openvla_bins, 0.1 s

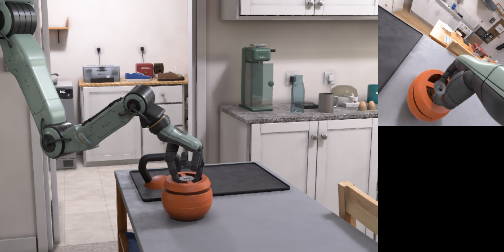R -8 147 1466, 2 98 19, 100 -3 4, 21, tips 20 29 149, 20 84 150, 8 54 75, -13 52 67. Camera 529, 0 -98 -18

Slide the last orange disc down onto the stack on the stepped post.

128 130 129 128 128 128 13 128 128 128 128 128 128 128 128 128 128 128 128
